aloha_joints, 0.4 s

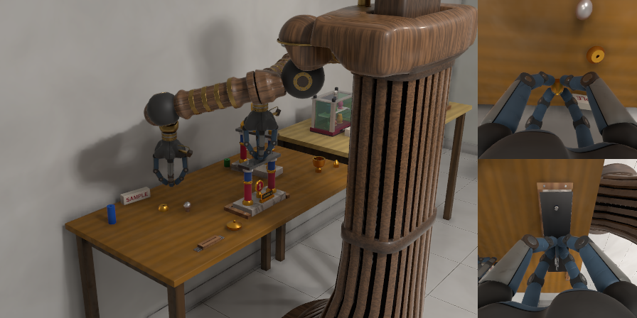R joints 27 81 -102 129 75 -87 -32, 444 1 932, 0 -1 -100, -71 70 -1, 6, tips 0 -14 179, 12 0 179, 0 12 179, -13 -1 179. L joints 35 76 -105 80 78 -73 6, 752 189 798, 1 0 -100, -73 68 -1, 22, tips 0 21 179, 21 0 179, 0 -21 179, -21 0 179. Torso joints 354. Base. Camera -878 1619 1713, 62 -70 -36, -75 -66 -1
[0.615, 1.327, -1.836, 1.404, 1.354, -1.267, 0.102, 0.11, 0.000, 0.021, 0.179, 0.021, 0.000, 0.179, 0.000, -0.021, 0.179, -0.021, 0.000, 0.179, 0.473, 1.422, -1.785, 2.250, 1.313, -1.512, -0.559, 0.03, 0.000, -0.014, 0.179, 0.012, 0.000, 0.179, 0.000, 0.012, 0.179, -0.013, -0.001, 0.179, 0.354, 0.000, 0.000, 0.000]

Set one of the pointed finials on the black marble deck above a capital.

[0.584, 1.385, -1.808, 1.542, 1.379, -1.324, 0.283, 0.04, 0.000, 0.018, 0.177, 0.016, 0.000, 0.177, 0.000, -0.014, 0.177, -0.016, 0.000, 0.177, 0.471, 1.483, -1.700, 2.275, 1.413, -1.541, -0.549, 0.09, 0.000, -0.019, 0.179, 0.020, 0.000, 0.179, 0.000, 0.019, 0.179, -0.020, -0.001, 0.179, 0.353, 0.000, 0.000, 0.000]
